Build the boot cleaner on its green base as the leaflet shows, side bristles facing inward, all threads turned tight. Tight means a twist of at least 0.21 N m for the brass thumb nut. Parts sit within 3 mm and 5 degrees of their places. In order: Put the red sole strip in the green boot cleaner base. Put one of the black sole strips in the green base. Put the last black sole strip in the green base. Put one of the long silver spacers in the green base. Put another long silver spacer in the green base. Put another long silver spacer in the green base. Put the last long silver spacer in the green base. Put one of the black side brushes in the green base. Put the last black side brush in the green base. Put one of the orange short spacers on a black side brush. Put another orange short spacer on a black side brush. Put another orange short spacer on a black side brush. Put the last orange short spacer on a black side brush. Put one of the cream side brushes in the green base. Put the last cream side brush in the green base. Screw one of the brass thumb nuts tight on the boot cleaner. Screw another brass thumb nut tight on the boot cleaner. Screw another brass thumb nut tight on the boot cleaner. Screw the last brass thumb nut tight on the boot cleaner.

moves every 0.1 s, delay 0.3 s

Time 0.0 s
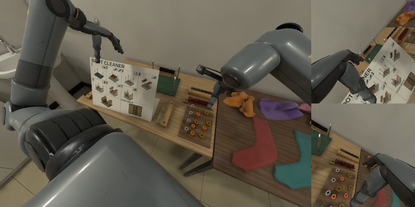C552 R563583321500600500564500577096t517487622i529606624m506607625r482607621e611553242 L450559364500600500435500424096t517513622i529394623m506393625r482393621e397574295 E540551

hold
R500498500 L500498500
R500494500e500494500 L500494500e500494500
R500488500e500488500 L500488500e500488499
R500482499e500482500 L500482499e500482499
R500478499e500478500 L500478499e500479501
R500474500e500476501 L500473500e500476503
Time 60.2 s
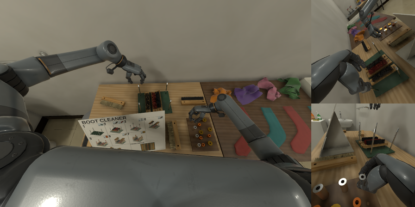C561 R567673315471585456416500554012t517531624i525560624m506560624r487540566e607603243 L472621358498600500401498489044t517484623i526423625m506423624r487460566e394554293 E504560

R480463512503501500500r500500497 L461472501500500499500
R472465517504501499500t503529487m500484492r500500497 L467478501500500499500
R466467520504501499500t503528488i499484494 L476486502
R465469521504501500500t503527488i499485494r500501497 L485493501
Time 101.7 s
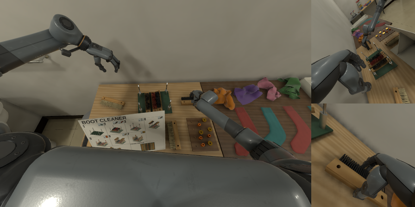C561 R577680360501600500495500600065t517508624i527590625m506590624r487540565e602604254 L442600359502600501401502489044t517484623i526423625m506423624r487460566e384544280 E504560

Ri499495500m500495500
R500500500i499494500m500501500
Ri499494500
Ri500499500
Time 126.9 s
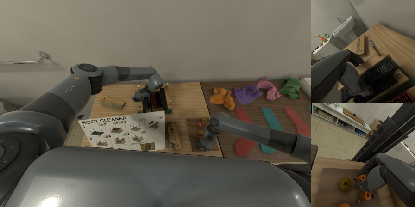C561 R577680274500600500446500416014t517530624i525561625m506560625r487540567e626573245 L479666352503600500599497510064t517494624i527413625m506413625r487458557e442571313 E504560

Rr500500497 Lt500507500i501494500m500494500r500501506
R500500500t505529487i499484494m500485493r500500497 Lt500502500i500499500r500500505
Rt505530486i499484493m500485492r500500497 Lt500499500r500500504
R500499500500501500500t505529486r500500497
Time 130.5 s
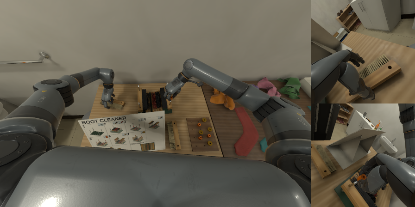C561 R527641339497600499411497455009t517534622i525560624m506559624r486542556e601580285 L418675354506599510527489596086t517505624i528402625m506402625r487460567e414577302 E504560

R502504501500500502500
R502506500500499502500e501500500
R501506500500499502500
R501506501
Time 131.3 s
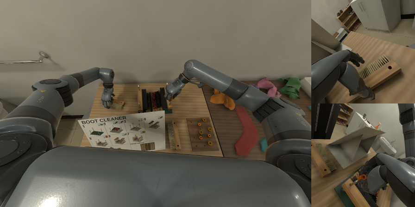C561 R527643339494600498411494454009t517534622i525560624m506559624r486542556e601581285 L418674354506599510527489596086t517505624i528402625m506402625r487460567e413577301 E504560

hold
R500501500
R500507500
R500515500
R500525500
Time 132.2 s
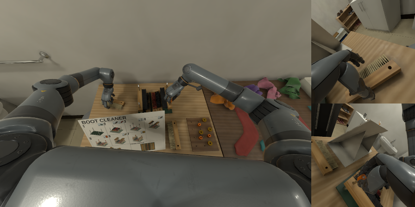C561 R527651339494600498411494454009t517534622i525560624m506559624r486542556e599584285 L418674354506599510527489596086t517505624i528402625m506402625r487460567e413577302 E504560

hold
hold
Rt503519493i499488496m500490495
R500499500t501507499i500496499m500497499
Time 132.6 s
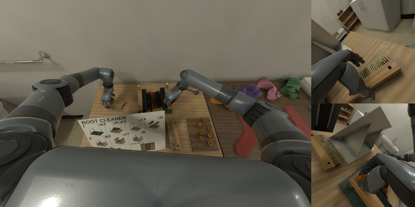C561 R527659339494600498411494454009t517534622i525560624m506559624r486542556e596587285 L418674354506599510527489596086t517505624i528402625m506402625r487460567e413577301 E504560

Rt500499500i500501500m500501500
R500498500t500499500i500501500m500501500
R500493500t500499500i500502500m500502500
R501486499t500499500i500502500m500502500
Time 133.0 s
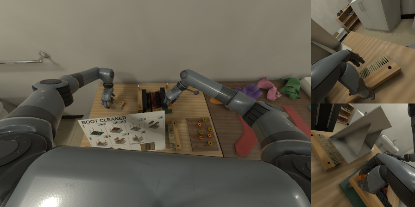C561 R527659339494600498411494454011t517532623i525560624m506559624r486542556e596587285 L418674354506599510527489596086t517505624i528402625m506402625r487460567e413577301 E504560

R503473498500501500500t500495500i501506500m500507500r500499502
R508463495500503500500t500489500i501513500m500514500r500499505e520483495
R520462487500506499500t500484500i502516500m500517500r500498508
R531469480500509499500
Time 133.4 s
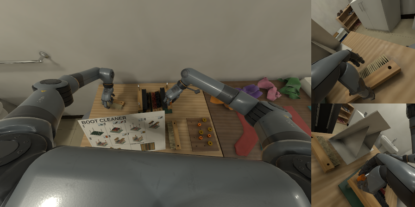C561 R528655339494600498411494454016t516530623i525563624m506562624r486542556e598586284 L418674354506599510527489596086t517505624i528402625m506402625r487460567e413577301 E504560

R539483475500511499500r500499505
R543495473499513499500r500500503
R545504472499513499500
R544510473500513498500t500500501
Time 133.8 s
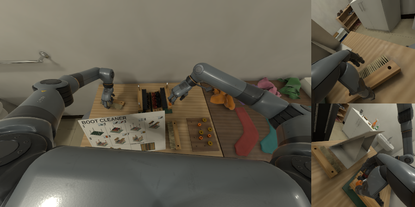C561 R537640333495600500407495464047t516515623i526579624m506579624r487540564e610578278 L418674354506599510527489596086t517505624i528402625m506402625r487460567e414577301 E504560

R543514474500513498500r500500501e521476461
R542518474499512498500e516475466
R540524475499511498500
R537529477500511499500
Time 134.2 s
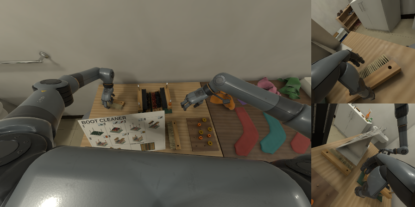C561 R556642321497600500402497483050t516514623i527580624m506580624r487540566e623570259 L418674354506599510527489596086t517505624i528402625m506402625r487460567e413577302 E504560

R532536481500509499500
R524541486500507499500
R514542491500504499500
R507537495500502499500
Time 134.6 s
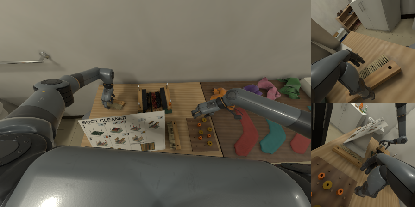C561 R573654311499600500400499500049t516514624i527580624m506580624r487540567e629563246 L418675354506599510527489596086t517505624i528402625m506402625r487460567e414577302 E504560

R503527498
R501517500
R500508500
R499502500
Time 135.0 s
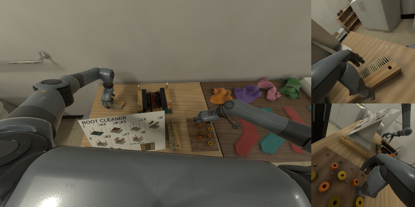C561 R578670307500600500400500505049t516514624i527580624m506580624r487540567e627569243 L418675354506599510527489596086t517505624i528402625m506402625r487460567e414577302 E504560

hold
hold
R500506501t500503500i500497501m500498501
R501513501t500508500i499492501m500492501
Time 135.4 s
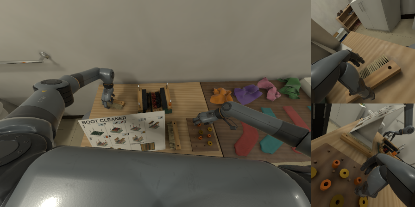C561 R578673308500600500400500505049t516514624i527580624m506580624r487540567e626573243 L418675354506599510527489596086t517505624i528402625m506402625r487460567e414577302 E504560

R500515500t500512500i499488500m500488500
R500512500t500511500i499487500m500487500
R499507500t501511500i499486500m500487500
Rt500511500i499489500m500488500
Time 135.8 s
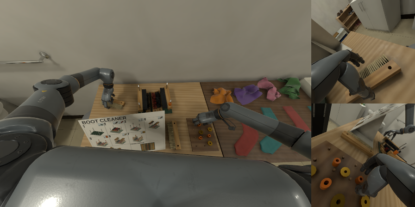C561 R579677308500600500400500505040t516519624i526575625m506575625r487540567e626575244 L418675354506599510527489596086t517505624i528402625m506402625r487460567e414577302 E504560

Rt500509500m500494500
Rt500500499i500497499m500498499
Rt502512496i499491497m500495497r500500499
Rt503519492i499488495m500491495r500500497
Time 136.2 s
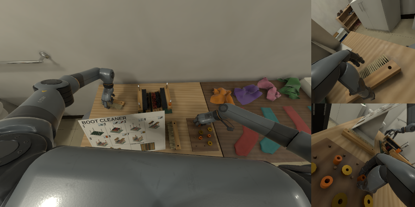C561 R578680308500600500400500505013t516531624i525561626m506560625r487540567e625577244 L418675354506599510527489596086t517505624i528402625m506402625r487460567e414577302 E504560

Rt503518494i499490497m500493497
Rt503518494i499489496m500492497r500500497
Rt503519494i499488496r500500497
Rr500500497
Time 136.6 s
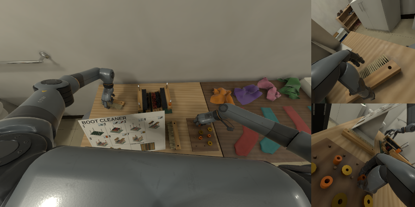C561 R578679308500600500400500505010t516532623i525559625m506558624r487540565e625577244 L418675354506599510527489596086t517505624i528402625m506402625r487460567e414577302 E504560

Rt503518494r500500497
R500499500
R499493501t502516495i499489496m500493497r500500497
R497487504
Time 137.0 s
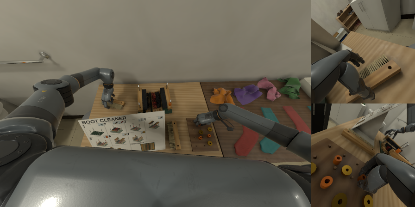C561 R578679308500600500400500505010t517533623i525559625m506558624r487540561e625577244 L418675354506599510527489596086t517505624i528402625m506402625r487460567e414577302 E504560

R490480512500501501500t502515495r500501498e503491507
R482475522500503501500m500494497
R476475530499504501500r500501499
R473476534499504501500
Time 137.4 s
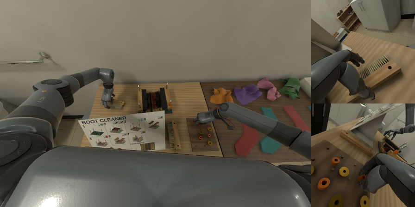C561 R577676309500600500400500505010t516532623i525559625m506558624r487540558e625576245 L418674354506599510527489596086t517505624i528402625m506402625r487460567e414577302 E504560

R471477536500504501500
R471478536501504501500r500501499
R470480536501504501500
R470481536500504500500
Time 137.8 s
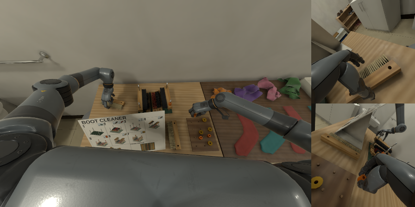C561 R567665322499600499401499511010t516532623i525559625m506558624r487541557e624575251 L418674354506599510527489596086t517505624i528402625m506402625r487460567e413577301 E504560

R470481536500504500500
R470481537501504501500
R470481537501504501500
R470481537501504501500
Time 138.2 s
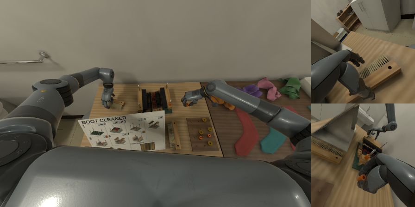C561 R554656338498600500401498517010t516532623i525559625m506558624r486542556e619578262 L418674354506599510527489596086t517505624i528402625m506402625r487460567e413577302 E504560

R470481537501504501500e477499531
R470482536500504501500t503517494
R470482536500504500500t504519494i499488496m500493497
R471483535501504500500t504521492i499487495m500491496
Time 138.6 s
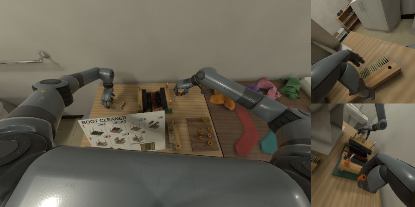C561 R541648354497600501403497522010t516532623i525559625m506558624r486542556e610581275 L418674354506599510527489596086t517505624i528402625m506402625r487460567e413577302 E504560

R473486532501504501500t504522492i499486495
R478491526501503501500
R485497518501502500500
R492502510
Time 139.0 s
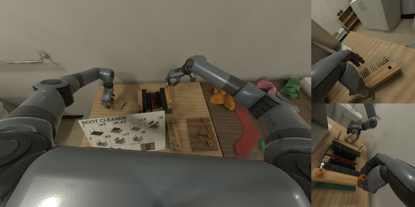C561 R529641370496600501404496528009t517533623i525559625m506558624r486542556e598580288 L418675354506599510527489596086t517505624i528402625m506402625r487460567e414577301 E504560

R497503504t502515496i499489497m500494498r500501500
R500501501t502514496m500495498
Ri499490496
Rt502513496
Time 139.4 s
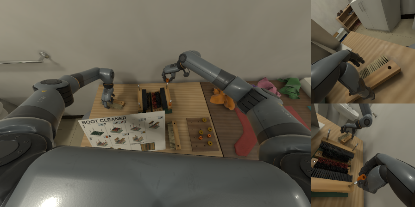C561 R523641377496600501405496530009t517533623i525559625m506558624r486542556e590580294 L418675354506599510527489596086t517505624i528402625m506402625r487460567e414577301 E504560

Rt502511497i499492497m500496499
R500501500499501500500
R501502500498501501500t502513496i499491497m500496498
R501502500497500501500
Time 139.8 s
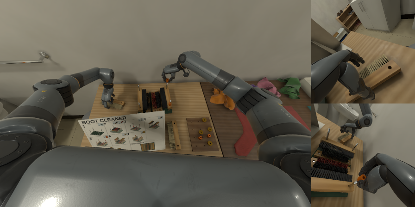C561 R523641377496600502405496530010t517532623i525559625m506558624r486543556e589580294 L418674354506599510527489596086t517505624i528402625m506402625r487460567e414577302 E504560

R501502499497500501500
R500503499498500501500
R501505500498500500500
R501506500i499490497m500495498
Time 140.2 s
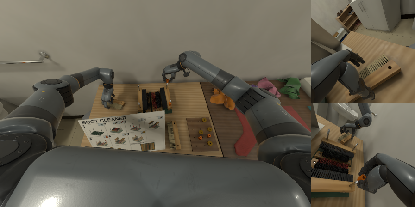C561 R523641377495600498405496531010t517532623i525559625m506558624r486543556e588580295 L418674354506599510527489596086t517505624i528402625m506402625r487460567e414577302 E504560

R500506500t502514496
R500505499
hold
hold
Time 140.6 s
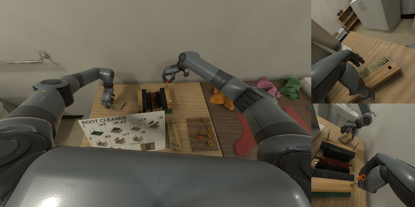C561 R523644377495600496405496531010t517532623i525559625m506558624r486543556e587580295 L418674354506599510527489596086t517505624i528402625m506402625r487460567e414577302 E504560

Rt503513496m500496498
R500501500
R500507500
R500515500
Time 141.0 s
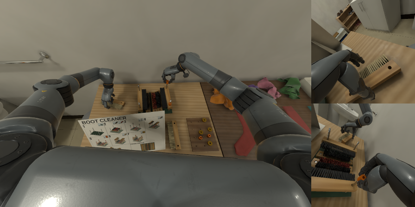C561 R523645376495600496405496531010t517532623i525559625m506558624r486543556e587581295 L418674354506599510527489596086t517505624i528402625m506402625r487460567e414577302 E504560

R500525500
R500531500
R500528500
R500518500
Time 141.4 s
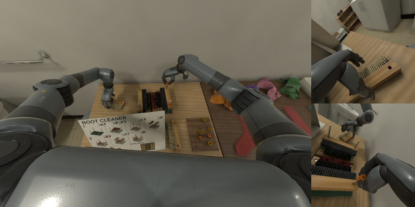C561 R523649377495600496405496531010t517532623i525559625m506558624r486543556e585582295 L418674354506599510527489596086t517505624i528402625m506402625r487460567e414577302 E504560

R500508500
hold
hold
hold
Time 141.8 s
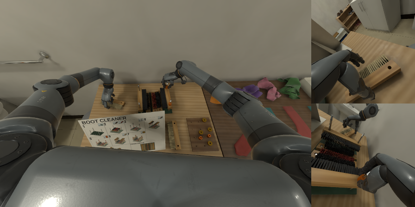C561 R523659377495600496405496531010t517532623i525559625m506558624r486543556e580585295 L418675354506599510527489596086t517505624i528402625m506402625r487460567e414577301 E504560

R500500500
Rt501509497i499492497m500497499
Rt500503499i500497499m500499500
R500499499t500499500i500501500m500501500
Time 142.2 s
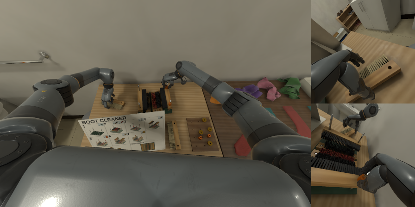C561 R523659377495600496405496531010t517532623i525559625m506558624r486543556e580586295 L418674354506599510527489596086t517505624i528402625m506402625r487460567e414577302 E504560

Ri500502500m500501500
R500498500t501499500i500502500m500502500
R500493500t500498500i500502500m500503500
R500485500500498500500t500494500i501507500m500507500r500499502e507492502
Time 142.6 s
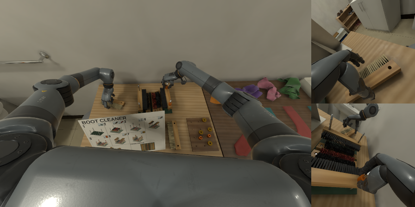C561 R523659377495600496405496531013t517530623i525560626m506559625r486543556e580586295 L418674354506599510527489596086t517505624i528402625m506402625r487460567e414577302 E504560

R501472499500496500500t500489500i501512499m500512500r500499505e512488503
R503461496500495500500t500485500i501515499m500516500r500499505e518485501
R509457488500493499500i501512499m500513500r500499505
R516459479501491499500t500494500r500499505
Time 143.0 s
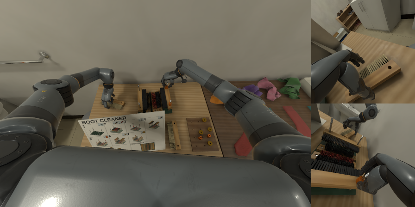C561 R523655376495600496405496529021t517527624i525565625m506564625r486543557e581584295 L418674354506599510527489596086t517505624i528402625m506402625r487460567e414577302 E504560

R524472469500491500500r500499504
R529487462500492500500r500499503
R532501459500493499500r500499502
R532510460500493499500
